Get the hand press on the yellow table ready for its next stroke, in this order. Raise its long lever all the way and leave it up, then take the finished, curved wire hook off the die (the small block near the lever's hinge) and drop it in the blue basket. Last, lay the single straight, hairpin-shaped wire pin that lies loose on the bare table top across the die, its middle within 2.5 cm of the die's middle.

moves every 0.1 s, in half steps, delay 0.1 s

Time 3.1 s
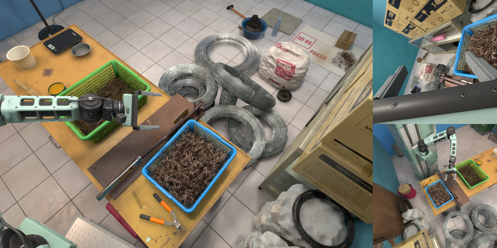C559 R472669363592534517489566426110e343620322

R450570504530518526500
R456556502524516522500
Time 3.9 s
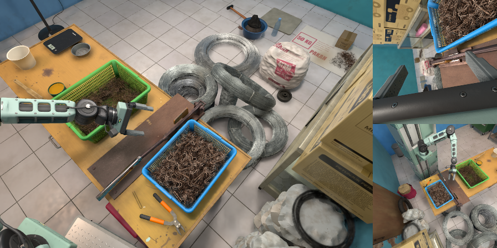C559 R458689364585551514461578451110e342618321

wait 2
R500496498
hold
R498496498
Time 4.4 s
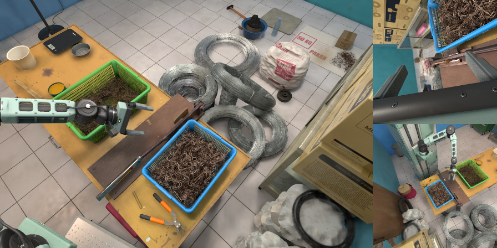C559 R459689364585551514461578451110e342618321

R498496498
hold
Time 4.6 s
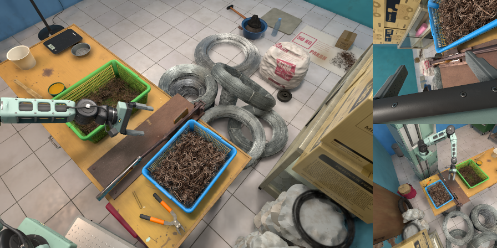C559 R458688364585551514461578451110e342618321

hold
R498504498502504502460
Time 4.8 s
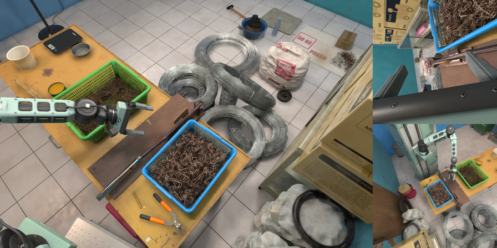C559 R458688364585551514461578451110e342618320

R498508498506508502460
R496518498510516504460
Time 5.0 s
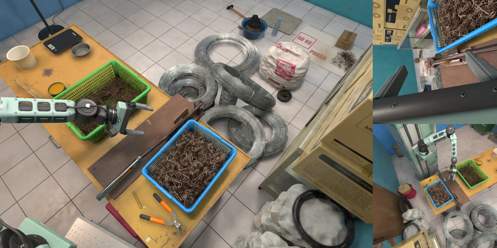C559 R458689364584552513460578452110e342618321

R496526498514522504500
R494534498520528506500e500542512
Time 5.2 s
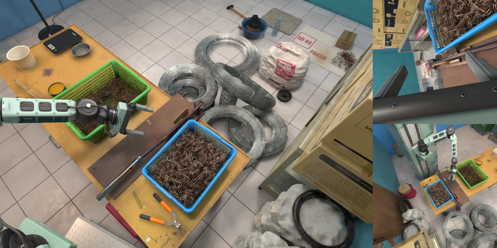C559 R458691364585552511456579457104e342619321

R494538498522532506460
R492538500522534506466
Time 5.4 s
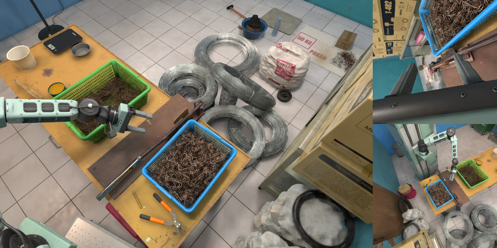C559 R458694364584553506451581467061e342623322

R494538500522534506500
R494538498522532508500
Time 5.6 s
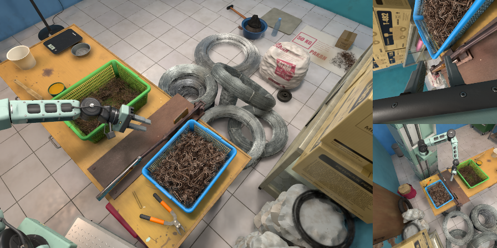C559 R457698364584555500447582479036e342627323

R494536498522532508500
R492536498522532508500
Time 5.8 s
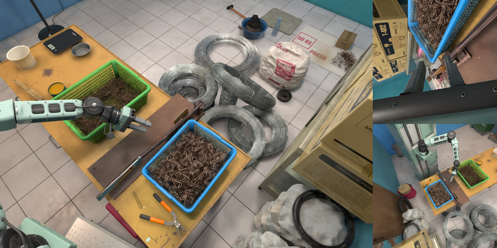C559 R457701364583556497444582489036e343631325

R492538500522534506500
R492538500522534506500
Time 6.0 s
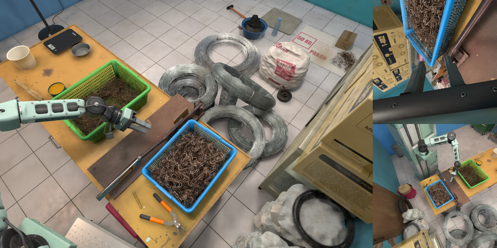C559 R456706364580560491441580504036e344633326

R492538500522534506500
R492538500522532508500
